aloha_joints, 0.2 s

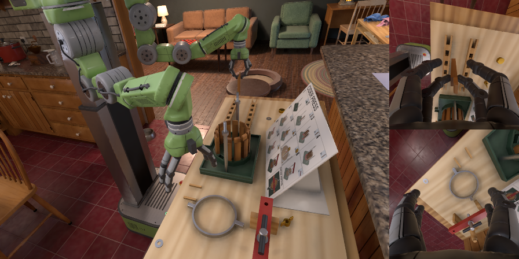R joints 24 0 91 18 126 140 49, 509 -390 232, 0 0 -100, 60 80 0, 126, tips 18 -74 147, 18 74 147, -18 74 147, -18 -74 147. L joints 21 -5 77 44 65 -154 -129, 502 359 211, 1 1 -100, 99 12 1, 47, tips 18 31 147, 18 -31 147, -18 -13 147, -18 12 147. Torso joints 743. Base. Camera 716 -755 668, -35 74 -58, 93 35 -11
[0.365, -0.087, 1.344, 0.762, 1.129, -2.680, -2.253, 0.37, 0.018, 0.031, 0.147, 0.018, -0.031, 0.147, -0.018, -0.013, 0.147, -0.018, 0.012, 0.147, 0.424, 0.004, 1.588, 0.306, 2.206, 2.435, 0.852, 1.00, 0.018, -0.074, 0.147, 0.018, 0.074, 0.147, -0.018, 0.074, 0.147, -0.018, -0.074, 0.147, 0.743, 0.000, 0.000, 0.000]

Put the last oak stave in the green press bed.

[0.224, -0.040, 1.477, 0.574, 1.140, -2.689, -1.984, 0.37, 0.018, 0.032, 0.147, 0.018, -0.032, 0.147, -0.018, 0.001, 0.142, -0.018, -0.001, 0.142, 0.424, 0.004, 1.587, 0.306, 2.207, 2.435, 0.852, 1.00, 0.018, -0.074, 0.147, 0.018, 0.074, 0.147, -0.018, 0.074, 0.147, -0.018, -0.074, 0.147, 0.743, 0.000, 0.000, 0.000]
